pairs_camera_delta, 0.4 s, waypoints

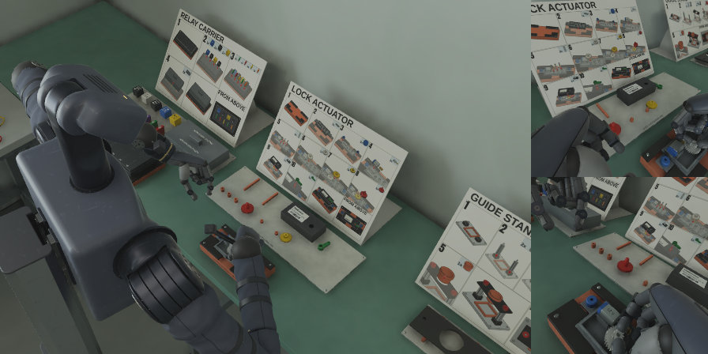R -88 199 1655, -36 51 78, 38 -68 63, 1, tips 18 35 106, 19 57 108, 7 44 67, -10 42 60, -21 41 55. L -176 44 1687, 25 94 23, -91 30 -28, 14, tips 15 -26 125, 15 -67 126, 7 -44 74, -10 -40 66, -21 -39 60. Camera 1388, -1 -68 -73

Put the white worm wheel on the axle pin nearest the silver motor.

R: position x=+0 y=+1 z=+1 grip=+2 thumb thumb_x=+0 thumb_y=-2 thumb_z=+0 index index_x=+0 index_y=+2 index_z=+0 middle middle_x=+0 middle_y=+0 middle_z=+0 ring ring_x=+0 ring_y=+0 ring_z=+0 little little_x=+1 little_y=+0 little_z=-1 | L: position x=+0 y=+0 z=+0 grip=-1 thumb thumb_x=+0 thumb_y=+0 thumb_z=+0 index index_x=+0 index_y=+0 index_z=+0 middle middle_x=+0 middle_y=+0 middle_z=+0 ring ring_x=+0 ring_y=+0 ring_z=+0 little little_x=+0 little_y=+0 little_z=+0
